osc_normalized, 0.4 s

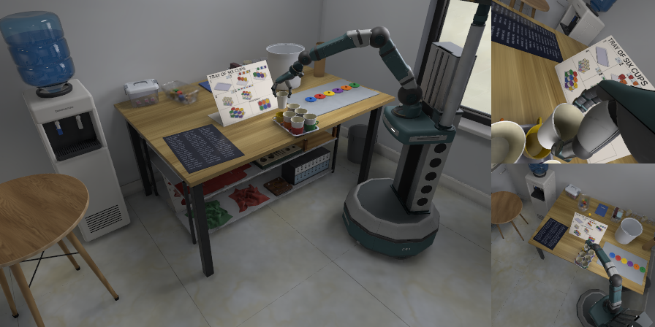R 694 -156 918, 1 1 -100, 96 -28 0, 57, tips 15 9 124, 21 82 125, 5 82 126. Base. Camera 919 1622 1678, 0 -83 -56, -100 3 -4

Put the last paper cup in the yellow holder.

[0.002, -0.001, -0.273, 0.000, 0.000, 0.000, 0.11, 0.000, 0.000, 0.000, 0.000, 0.000, 0.000, 0.000, 0.000, 0.000, 0.000, 0.000, 0.000]
